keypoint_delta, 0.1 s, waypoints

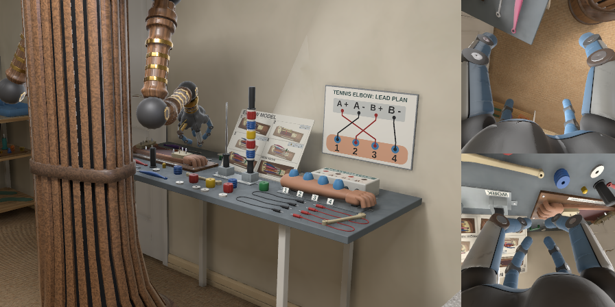R -141 533 2497, 11 82 57, -33 -51 79, 45, tips 0 -32 179, 32 0 179, 0 32 179, -32 0 179. L -783 507 2753, 10 99 6, 46 1 -89, 195, tips 0 110 179, 110 0 179, 0 -110 179, -110 0 179. Base. Camera 706, 0 23 97, 100 -1 0

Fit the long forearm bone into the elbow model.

R518509504519508453459555427t500500499i500500500m500500500r500500500 L500501500501499500501499500 B499500500
